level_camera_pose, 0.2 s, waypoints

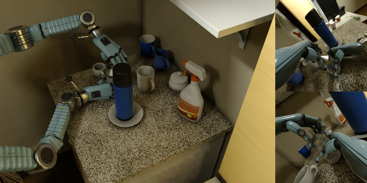R -130 898 1004, 11 17 98, 99 -7 -10, 55, tips 17 54 128, 25 126 127, 6 125 127, -11 131 123, -27 136 107. L -122 844 986, 0 100 0, -71 0 70, 54, tips 19 -56 128, 24 -128 127, 6 -125 127, -12 -121 123, -28 -124 106. Camera 956, -1 70 71, 100 1 0
R467724501511517598599493490055t500500500i500500500m500500500r500500500l500500500 L470711496500600500429500570054t500500500i500500500m500500500r500500500l500500500

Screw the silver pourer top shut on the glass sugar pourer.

R467725501509517598599493492054t500499500i500501500m500501501r500501500l500501500 L469711496500600500429500570053t501501500i500499500m500499500l500499500
